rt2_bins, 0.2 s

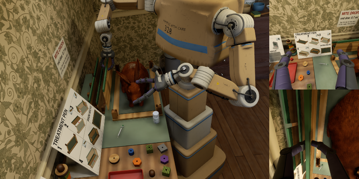R 334 -415 212, 10 -7 -99, -83 55 -12, 2, tips 0 -22 144, 0 -3 142. L 443 100 377, 71 -60 -37, -65 -76 0, 126, tips 0 75 146, 0 -74 147. Base. Camera 839 766 984, -40 -69 -61, -81 57 -12

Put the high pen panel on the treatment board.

0 119 135 143 128 128 128 255 128 128 128 128 128 128 128 128 128 128 128 128 0 128 128 128 128 128 128 128 128 128
